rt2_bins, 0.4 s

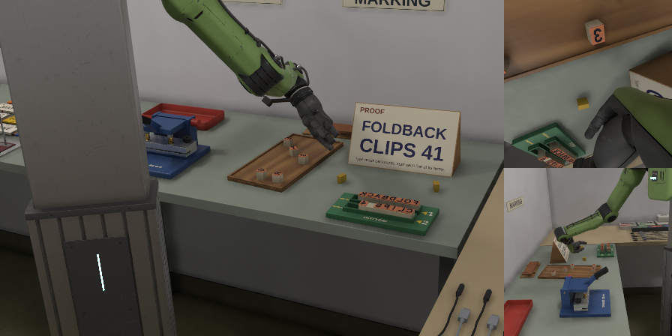R 202 -539 113, -98 -18 -13, 20 -49 -85, 17, tips 15 24 125, 15 69 125, 6 43 74, -10 40 66. Base. Camera -1503 -278 813, 91 -4 -41, -7 -100 -6

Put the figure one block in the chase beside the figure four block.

0 148 139 121 81 80 74 212 128 128 128 128 128 128 128 128 128 128 128 128 128 128 128
